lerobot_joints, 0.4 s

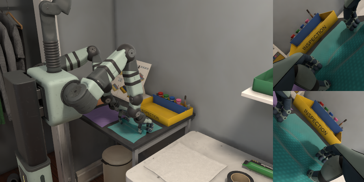R joints 125 -7 -10 128 -22 40 -6, 445 -183 13, 2 11 -99, 100 5 3, 40, tips 13 17 104, 18 69 106, 4 69 105, -10 70 102. L joints 109 -5 53 112 59 33 29, 435 -24 13, 2 -12 -99, -100 -1 -2, 37, tips 13 -14 104, 17 -61 105, 3 -66 104, -11 -65 102. Torso joints 734. Base. Camera -388 -1096 757, 60 70 -38, 76 -65 0
{"right_j1.pos": 125.3, "right_j2.pos": -6.8, "right_j3.pos": -10.3, "right_j4.pos": 128.1, "right_j5.pos": -22.0, "right_j6.pos": 40.2, "right_j7.pos": -5.9, "right_grip.pos": 49, "right_thumb_x.pos": 13.4, "right_thumb_y.pos": 17.0, "right_thumb_z.pos": 104.0, "right_index_x.pos": 17.9, "right_index_y.pos": 69.1, "right_index_z.pos": 105.6, "right_middle_x.pos": 3.8, "right_middle_y.pos": 69.1, "right_middle_z.pos": 104.9, "right_ring_x.pos": -10.5, "right_ring_y.pos": 70.3, "right_ring_z.pos": 102.3, "left_j1.pos": 108.6, "left_j2.pos": -5.3, "left_j3.pos": 52.8, "left_j4.pos": 112.3, "left_j5.pos": 58.7, "left_j6.pos": 33.2, "left_j7.pos": 28.7, "left_grip.pos": 46, "left_thumb_x.pos": 13.1, "left_thumb_y.pos": -14.0, "left_thumb_z.pos": 104.4, "left_index_x.pos": 17.4, "left_index_y.pos": -61.4, "left_index_z.pos": 104.6, "left_middle_x.pos": 3.1, "left_middle_y.pos": -65.8, "left_middle_z.pos": 104.5, "left_ring_x.pos": -10.7, "left_ring_y.pos": -64.6, "left_ring_z.pos": 102.0, "t1.pos": 734.4, "forward.pos": 0.0, "left.pos": 0.0, "turn_left.pos": 0.0}

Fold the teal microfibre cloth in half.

{"right_j1.pos": 124.9, "right_j2.pos": -6.7, "right_j3.pos": -10.3, "right_j4.pos": 128.1, "right_j5.pos": -21.9, "right_j6.pos": 40.0, "right_j7.pos": -5.9, "right_grip.pos": 72, "right_thumb_x.pos": 12.1, "right_thumb_y.pos": 0.9, "right_thumb_z.pos": 104.4, "right_index_x.pos": 18.1, "right_index_y.pos": 71.2, "right_index_z.pos": 105.9, "right_middle_x.pos": 2.7, "right_middle_y.pos": 72.6, "right_middle_z.pos": 105.9, "right_ring_x.pos": -10.4, "right_ring_y.pos": 71.3, "right_ring_z.pos": 102.3, "left_j1.pos": 108.1, "left_j2.pos": -5.6, "left_j3.pos": 52.3, "left_j4.pos": 112.0, "left_j5.pos": 58.7, "left_j6.pos": 33.8, "left_j7.pos": 28.9, "left_grip.pos": 37, "left_thumb_x.pos": 13.1, "left_thumb_y.pos": -17.7, "left_thumb_z.pos": 103.9, "left_index_x.pos": 17.5, "left_index_y.pos": -61.2, "left_index_z.pos": 104.5, "left_middle_x.pos": 3.2, "left_middle_y.pos": -61.1, "left_middle_z.pos": 105.6, "left_ring_x.pos": -10.8, "left_ring_y.pos": -57.4, "left_ring_z.pos": 102.0, "t1.pos": 733.9, "forward.pos": 0.0, "left.pos": -0.1, "turn_left.pos": 0.0}
